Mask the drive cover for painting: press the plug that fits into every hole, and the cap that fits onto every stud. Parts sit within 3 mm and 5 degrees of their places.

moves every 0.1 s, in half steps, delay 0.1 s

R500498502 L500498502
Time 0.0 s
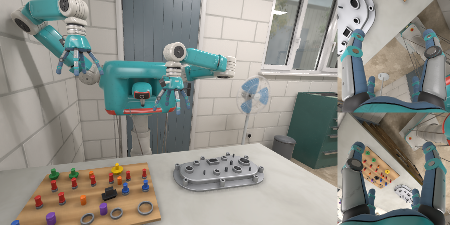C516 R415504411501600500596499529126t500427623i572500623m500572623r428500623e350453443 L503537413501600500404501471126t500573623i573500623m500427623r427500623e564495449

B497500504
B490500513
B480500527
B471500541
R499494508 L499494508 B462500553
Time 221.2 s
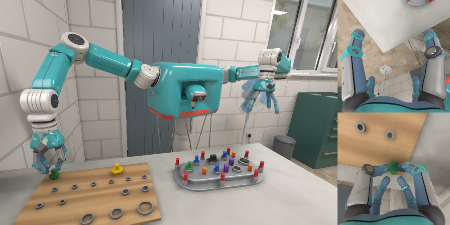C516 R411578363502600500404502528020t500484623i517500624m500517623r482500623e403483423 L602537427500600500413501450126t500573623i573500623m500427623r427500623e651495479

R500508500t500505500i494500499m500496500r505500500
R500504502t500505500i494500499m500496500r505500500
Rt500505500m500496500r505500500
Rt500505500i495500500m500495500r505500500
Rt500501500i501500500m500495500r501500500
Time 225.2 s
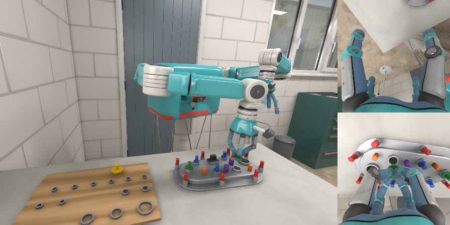C516 R563563377500600501410499543005t500492622i508500621m500511622r489500622e490507381 L602537427500600501413501450126t500573623i573500623m500427623r427500623e651495479

hold
hold
R500508500502500498500
R500518498504500498500
R498524498504500498500
R498522500502500498500
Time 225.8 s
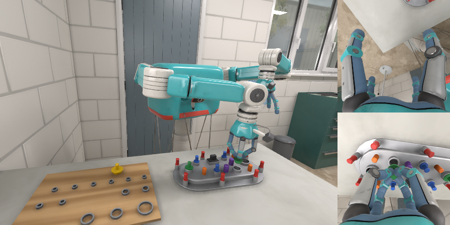C516 R563567376501600503410499543005t500492622i508500621m500511622r489500622e490509381 L602537427500600501413501450126t500573623i573500623m500427623r427500623e651495479

R500518502502500498500
R500514502
R498510500
R498508500
R500510502
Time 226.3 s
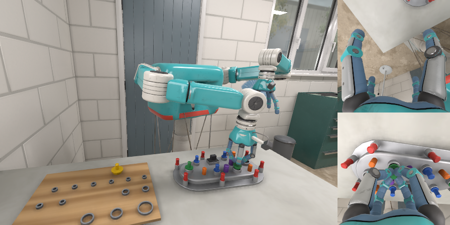C516 R563571376502600505410500543005t500492622i508500621m500511622r489500622e490512381 L602537427500600501413501450126t500573623i573500623m500427623r427500623e651495479

R498512504
R496516502
R494520502500500502500
R494526502
R494530504
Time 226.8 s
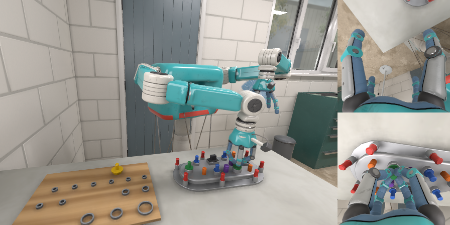C516 R563574376502600504410500543005t500492622i508500621m500511622r489500622e490513381 L602536428500600500413501450126t500573623i573500623m500427623r427500623e651495479

R494526502
R492524501502502504500i473500480m500473480r528500479
hold
hold
R494516502502500502500t500515491i479500486m500478486r522500486
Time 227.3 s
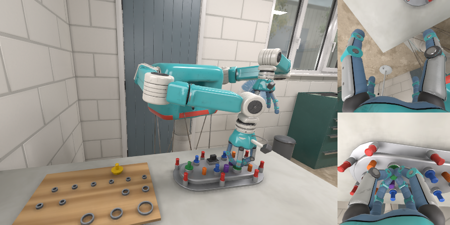C516 R564574376501600504410500543005t500492622i508500621m500511621r489500622e490513381 L602537428500600500413501450126t500573623i573500623m500427623r427500623e651495479

R494510502t500505497i492500496m500492496r508500496
R496504502t500499500i501500500m500501500r499500500
R496500502500500500500t500498500i502500500m500502500r498500500
R496500502t500497500i503500500m500503500r498500500
Rt500496500i504500500m500503500r497500500
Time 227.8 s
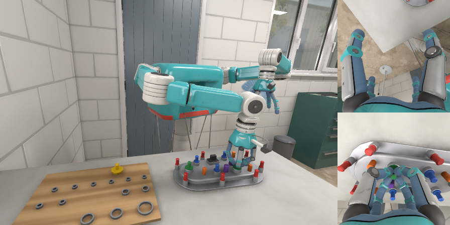C516 R563574376501600504410499543011t500489622i510500621m500513622r486500623e490513381 L602537427500600501413501450126t500573623i573500623m500427623r427500623e651495479

R498496502t500489500i510500501m500509501r491500500
R500492502t500489500i510500501m500507501r490500500
R500482502t500493501r494500501
R498472502r498500501
R484466503i502500501
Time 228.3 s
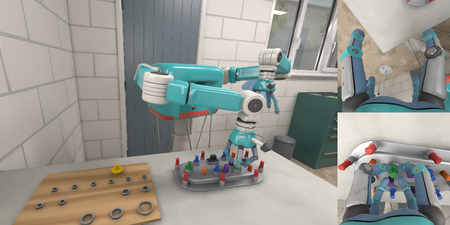C516 R563571376501600505410499543029t500478623i520500622m500521623r478500623e490511381 L602537427500600501413501450126t500573623i573500623m500427623r427500623e651495479

R466464502t500502500i500500501m500499500r503500500
R436470500t500506498i493500498m500492497r508500497
R412480500t500501500i499500500m500499500r502500500
R396490501
R392496501t500498501
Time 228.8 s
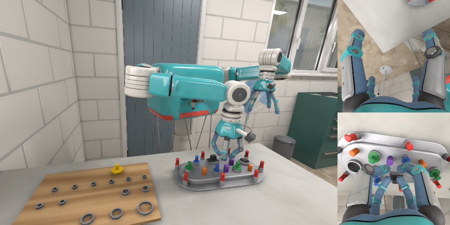C516 R545565376501600504410500543024t500481623i518500622m500518622r481500623e471507378 L602537427500600501413501450126t500573623i573500623m500427623r427500623e651495479

R392498501498500500500
R392496501
R392496503
R392496503500500502500
R392498501
